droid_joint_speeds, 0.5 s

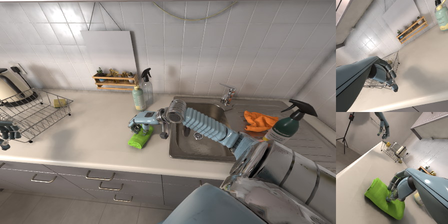R joints 7 49 -4 129 50 -62 7, 468 -186 41, 6 4 -100, 87 49 7, 20, tips 16 71 127, 25 108 127, 6 108 127, -11 109 122, -28 112 106. L joints 72 73 -69 85 93 -30 -1, 669 234 132, 8 -4 -100, -88 47 -9, 27, tips 16 -67 127, 25 -111 127, 6 -111 127, -11 -112 122, -28 -115 106. Torso joints 415. Camera 104 -55 482, 58 -49 -65, -65 -76 0

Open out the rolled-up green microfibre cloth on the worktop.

[0.00, 0.00, 0.00, 0.00, 0.00, 0.00, 0.00, 1.00, 0.000, 0.018, -0.003, 0.000, -0.015, 0.000, 0.000, -0.015, 0.000, 0.000, -0.015, 0.000, 0.000, -0.016, 0.000, 0.00, 0.00, 0.00, 0.00, 0.00, 0.00, 0.00, 0.74, 0.000, 0.000, 0.000, 0.000, 0.000, 0.000, 0.000, 0.000, 0.000, 0.000, 0.000, 0.000, 0.000, 0.000, 0.000, 0.000]
